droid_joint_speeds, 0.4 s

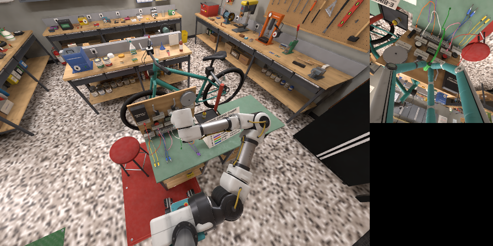R joints 117 47 -82 135 86 -95 -2, 496 -114 538, 61 0 -79, -1 100 0, 6, tips 0 -20 198, 4 1 200, -4 1 200. Torso joints 486. Base. Camera 11 -30 1165, 57 -17 -80, -30 -95 -1

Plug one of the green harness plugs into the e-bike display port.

[0.00, 0.00, 0.00, 0.00, 0.00, 0.00, 0.00, 0.91, 0.000, 0.000, 0.000, 0.000, 0.000, 0.000, 0.000, 0.000, 0.000, 0.000, 0.000, 0.000, 0.000]
